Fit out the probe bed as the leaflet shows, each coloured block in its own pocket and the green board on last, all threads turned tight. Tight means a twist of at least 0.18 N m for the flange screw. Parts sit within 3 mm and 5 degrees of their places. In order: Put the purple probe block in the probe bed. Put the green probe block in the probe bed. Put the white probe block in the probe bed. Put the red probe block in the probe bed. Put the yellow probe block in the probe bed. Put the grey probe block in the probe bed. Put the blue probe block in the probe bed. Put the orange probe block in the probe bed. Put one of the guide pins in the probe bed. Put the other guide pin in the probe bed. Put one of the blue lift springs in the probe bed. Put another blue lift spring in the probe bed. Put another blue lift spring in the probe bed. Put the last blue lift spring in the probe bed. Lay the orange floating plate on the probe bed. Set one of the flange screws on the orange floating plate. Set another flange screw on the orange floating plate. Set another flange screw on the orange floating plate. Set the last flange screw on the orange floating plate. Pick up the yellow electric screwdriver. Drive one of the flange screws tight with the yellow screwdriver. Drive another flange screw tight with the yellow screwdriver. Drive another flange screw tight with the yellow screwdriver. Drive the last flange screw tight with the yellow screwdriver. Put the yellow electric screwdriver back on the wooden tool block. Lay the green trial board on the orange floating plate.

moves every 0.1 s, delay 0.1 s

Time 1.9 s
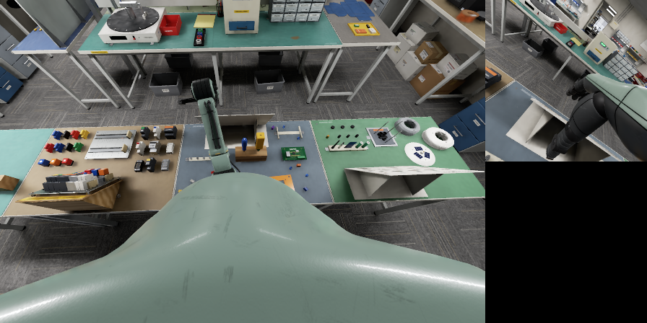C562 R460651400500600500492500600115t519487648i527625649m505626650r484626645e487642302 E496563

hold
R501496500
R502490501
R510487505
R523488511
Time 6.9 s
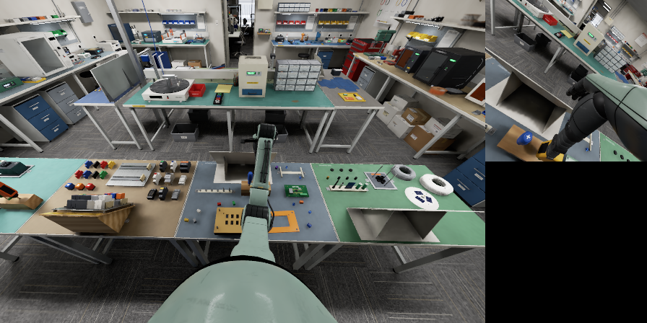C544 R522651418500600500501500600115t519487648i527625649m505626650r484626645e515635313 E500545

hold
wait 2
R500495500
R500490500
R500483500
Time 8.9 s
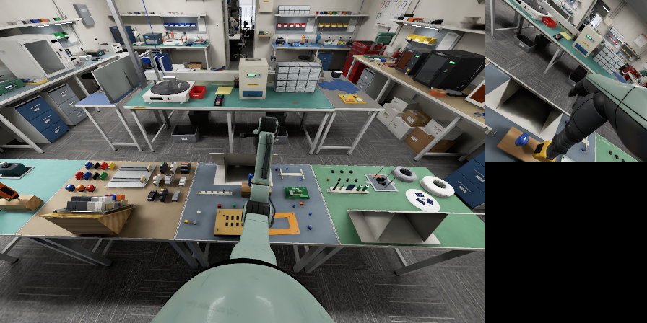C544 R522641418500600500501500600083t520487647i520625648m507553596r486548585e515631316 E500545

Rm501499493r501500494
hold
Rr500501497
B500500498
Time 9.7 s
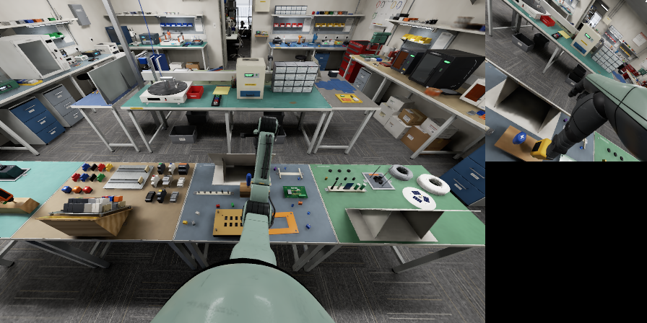C544 R522641418500600500501500600083t520487647i520625648m508552589r487548580e516631316 E500545

R502500500 B500500467
B500500461
B500500456
B500500451
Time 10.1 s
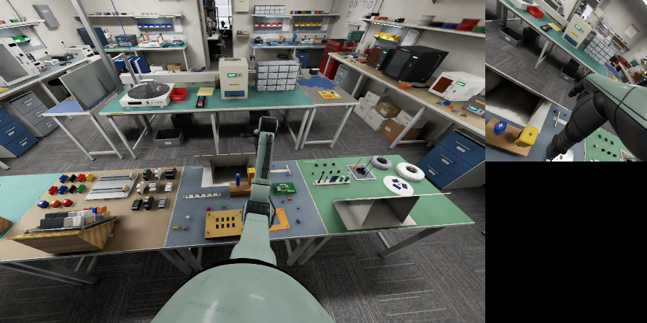C544 R522641418500600500501500600083t520487647i520625648m508552589r487548580e517631316 E500545

B500500447
B500500443
R501499499 B500500439
B500500436
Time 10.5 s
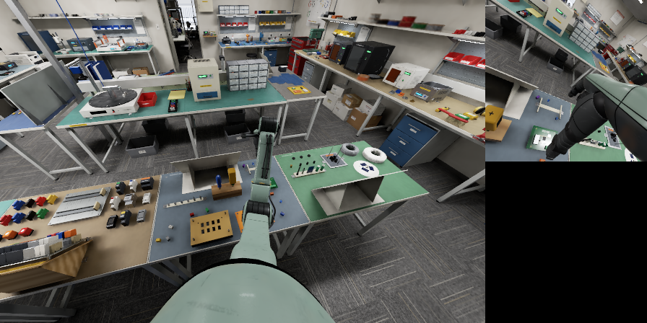C544 R522641418500600500501500600083t520487647i520625648m508552589r487548580e516631316 E500545

R501500500 B500500435
B500500434
B500500433
B500500434
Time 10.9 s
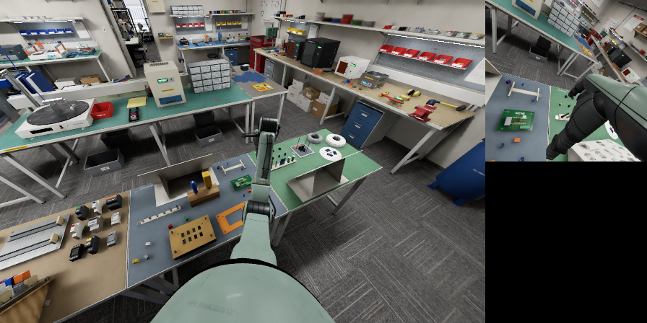C544 R523641418500600500501500600083t520487647i520625648m508552589r487548580e518631316 E500545

B500500434
B500500436
B500500438
B500500441
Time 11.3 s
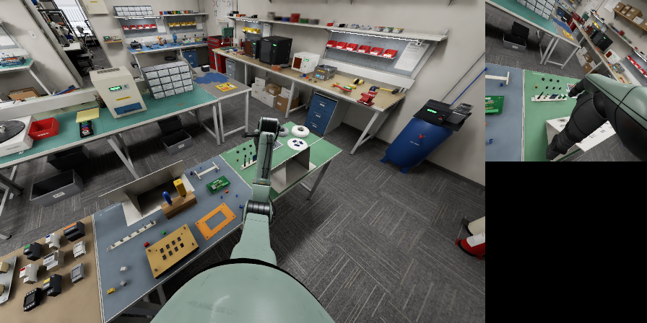C544 R523641418500600500501500600083t520487647i520625648m508552589r487548580e515631316 E500545

B500500444
B500500448
R499500500 B500500453
B500500458
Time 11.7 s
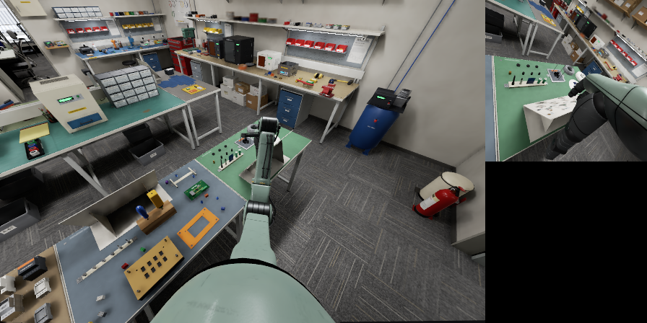C544 R523641418500600500501500600083t519487647i520625648m508552589r487548580e517631316 E500545

B500500463
B500500469
R499500500 B500500476
B500500482
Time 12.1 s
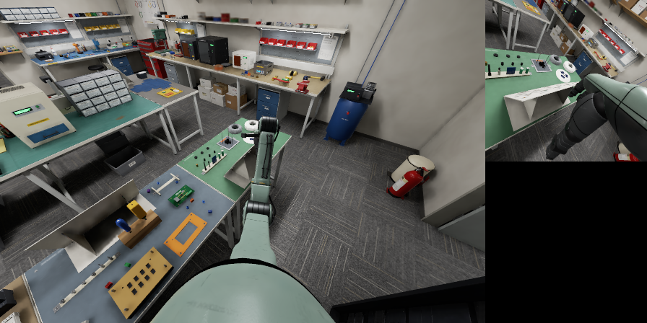C544 R522641418500600500501500600083t520487647i520625648m508552589r487548580e515631317 E500545

R497500500 B500500489
B500500495
R499499500 B505500499
B514500500
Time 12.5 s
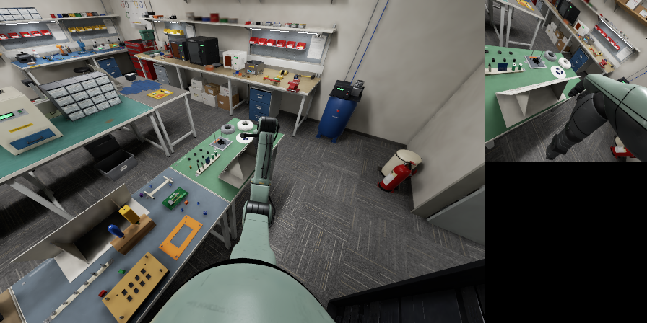C544 R522641418500600500501500600083t520487647i520625648m508552589r487548580e515631317 E500545

B525500501
B535500501
B544500500
R500502502 B550500500
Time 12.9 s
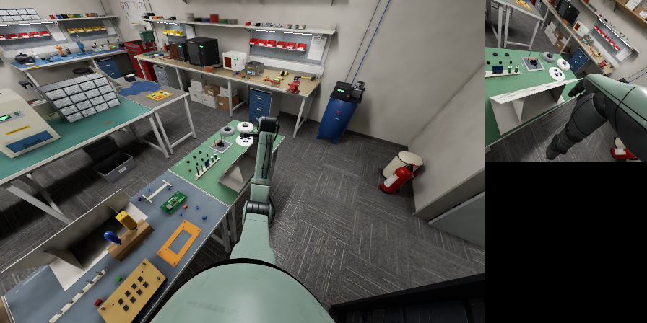C544 R522641418500600500501500600083t520487647i520625648m508552589r487548580e515631320 E500545

B554500500
B556500500
B556500500
B554500500
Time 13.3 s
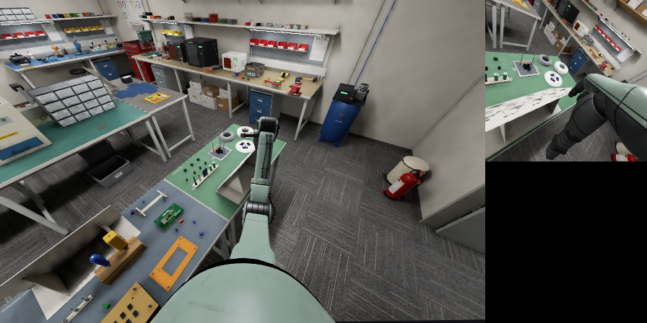C544 R522641418500600500501500600083t520487647i520625648m508552589r487548580e515631320 E500545

B550500500
B544500500
B536500500
B526500500
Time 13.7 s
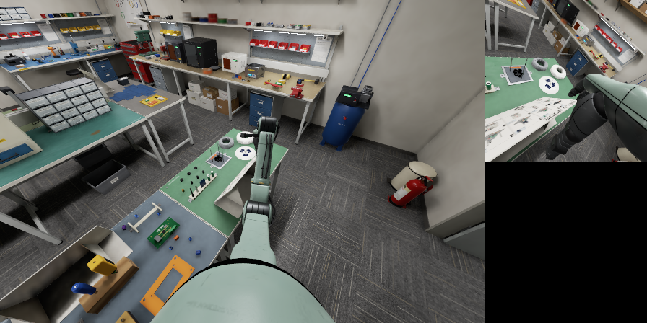C544 R522641417500600500501500600083t520487647i520625648m508552589r487548580e515631317 E500545

B515500500
hold
B500500504
B500500511
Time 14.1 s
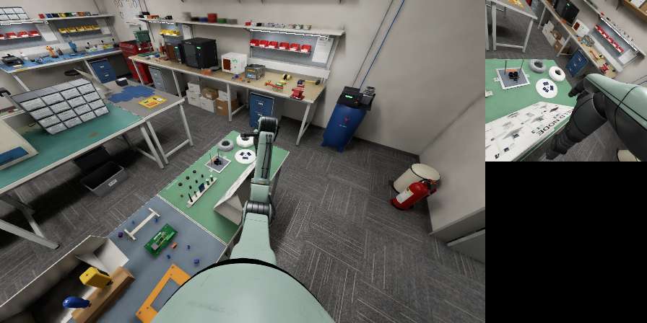C544 R522641418500600500501500600083t519487647i520625648m508552589r487548580e515631316 E500545

B500500519
B500500525
R498501502 B500500531
B500500538
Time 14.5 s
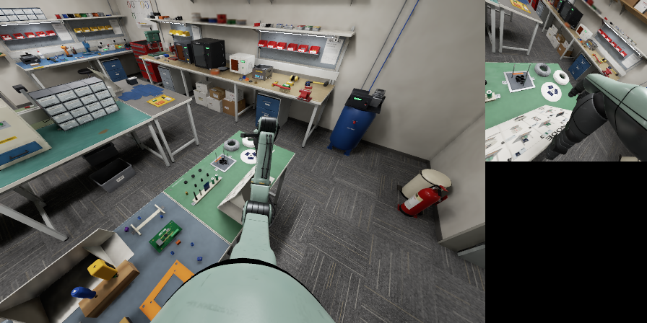C544 R522641418500600500501500600083t519487647i520625648m508552589r487548580e514631316 E500545

R499499498 B500500543
B500500548
R499500500 B500500552
R499500501 B500500556
